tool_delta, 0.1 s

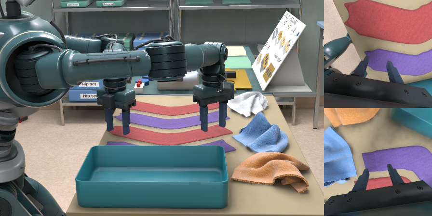R 135 498 1334, 0 100 0, -86 0 -50, 52. L -144 520 1380, 1 100 0, 83 -1 -56, 51. Base. Camera 576, -1 32 95, 100 3 0

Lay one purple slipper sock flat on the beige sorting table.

R501491524500500509500 L490504515500500498500 B500500500
